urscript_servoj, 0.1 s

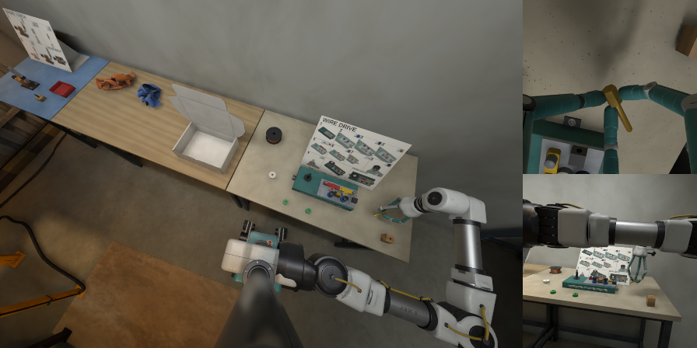R joints 96 103 -86 102 -86 95 25, 345 -544 92, 2 7 -100, -90 44 1, 12, tips 0 -11 197, 16 8 199, -7 6 197. Torso joints 305. Base. Camera 90 -1 955, 35 8 -93, 21 -98 -1
servoj([1.6781, 1.8022, -1.4959, 1.7815, -1.4927, 1.6600, 0.4365])
rq_move(238)
set_thumb([0.000, -0.011, 0.197])
set_index([0.016, 0.008, 0.199])
set_middle([-0.007, 0.006, 0.197])
set_torso([0.305])
set_base([0.000, 0.000, 0.0000])

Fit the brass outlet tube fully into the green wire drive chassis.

servoj([1.6507, 1.7229, -1.4950, 1.8127, -1.4798, 1.6298, 1.0278])
rq_move(255)
set_thumb([0.001, -0.004, 0.195])
set_index([-0.003, -0.005, 0.191])
set_middle([-0.001, 0.007, 0.196])
set_base([0.000, 0.000, 0.0002])
